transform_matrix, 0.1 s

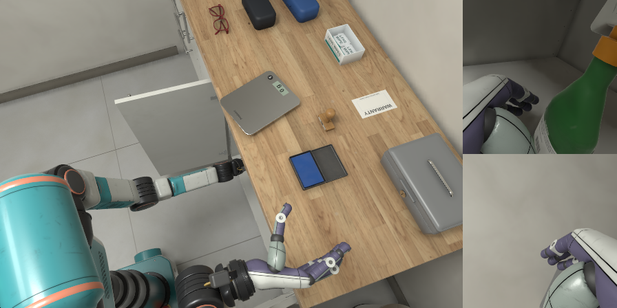R 541 -104 1259, 79 61 8, 61 -78 -14, 93, tips 15 -10 122, 21 103 119, 4 105 123, -13 105 119, -28 101 98. L 675 292 577, 73 -42 -54, -50 -87 0, 93, tips 15 11 122, 21 -103 119, 4 -105 123, -12 -106 119, -29 -102 98. Camera 384 -170 1807, 11 41 -91, 95 -32 -3
right matrix: 0.021 0.613 0.790 0.541 -0.165 -0.777 0.608 -0.104 0.986 -0.143 0.085 1.259; gripper: 0.093; thumb: 0.015 -0.010 0.122; index: 0.021 0.103 0.119; middle: 0.004 0.105 0.123; ring: -0.013 0.105 0.119; little: -0.028 0.101 0.098
left matrix: 0.464 -0.497 0.733 0.675 -0.270 -0.868 -0.418 0.292 0.844 -0.004 -0.537 0.577; gripper: 0.093; thumb: 0.015 0.011 0.122; index: 0.021 -0.103 0.119; middle: 0.004 -0.105 0.123; ring: -0.012 -0.106 0.119; little: -0.029 -0.102 0.098

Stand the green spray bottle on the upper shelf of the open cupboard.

right matrix: 0.021 0.613 0.790 0.541 -0.165 -0.777 0.607 -0.105 0.986 -0.143 0.085 1.259
left matrix: 0.462 -0.499 0.733 0.647 -0.270 -0.866 -0.420 0.306 0.845 -0.004 -0.535 0.582; index: 0.021 -0.104 0.119; little: -0.028 -0.101 0.098
